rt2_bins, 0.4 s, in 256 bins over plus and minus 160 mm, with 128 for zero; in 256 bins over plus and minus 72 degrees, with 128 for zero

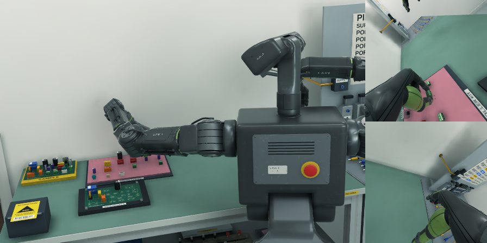R 460 -39 1053, 0 0 -100, 97 -26 0, 96, tips 15 -12 123, 21 106 124, 4 106 125, -13 107 122, -28 104 102. L 463 537 895, 0 0 -100, -32 95 0, 4, tips 15 -32 125, 16 -59 126, 7 -44 69, -10 -40 61, -22 -39 56. Base. Camera -1204 83 1559, 94 17 -30, 15 -99 -7

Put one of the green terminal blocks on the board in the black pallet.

0 128 128 128 128 128 128 0 128 128 128 128 128 128 128 128 128 128 128 128 128 128 128 54 135 138 128 128 129 255 128 128 128 128 128 128 128 128 128 128 128 128 128 128 128 128 128 128
